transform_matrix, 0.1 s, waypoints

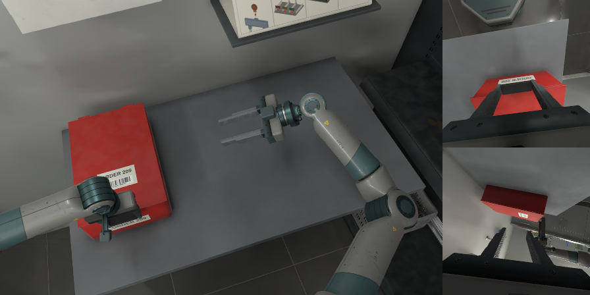R 674 -262 253, 23 92 -32, -97 20 -13, 56. L 569 92 121, 19 0 -98, 1 100 0, 80. Base. Camera 64 -109 1126, 54 -12 -83, -30 -95 -6
right matrix: 0.061 -0.971 0.229 0.674 -0.344 0.195 0.919 -0.262 -0.937 -0.135 -0.322 0.253; gripper: 0.056
left matrix: -0.982 0.011 0.190 0.569 0.011 1.000 0.001 0.092 -0.190 0.003 -0.982 0.121; gripper: 0.080
base: 0.000 0.000 0.000

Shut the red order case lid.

right matrix: 0.060 -0.972 0.229 0.674 -0.343 0.195 0.919 -0.262 -0.937 -0.134 -0.322 0.252
left matrix: -0.980 0.010 0.200 0.580 0.008 1.000 -0.009 0.093 -0.200 -0.007 -0.980 0.119; gripper: 0.075
base: 0.000 0.000 -0.001
